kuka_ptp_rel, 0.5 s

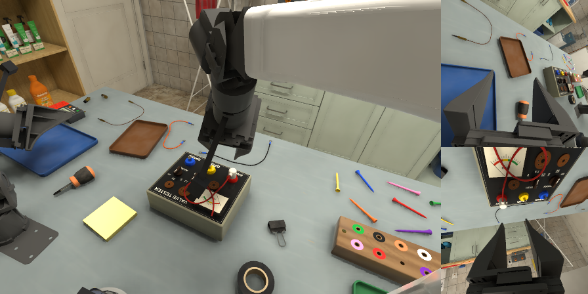R joints 48 -7 109 47 105 35, 298 -66 144, 52 18 -83, -19 98 10, 40. L joints -58 -12 144 58 30 110, 300 364 120, 69 -54 -49, -32 -83 46, 75. Camera -30 -184 441, 72 28 -63, 38 -93 2

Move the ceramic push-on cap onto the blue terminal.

R: PTP_REL {A1 -0.39, A2 1.88, A3 -0.78, A4 0.15, A5 -1.09, A6 -1.35}
R: GRIP(36.0)
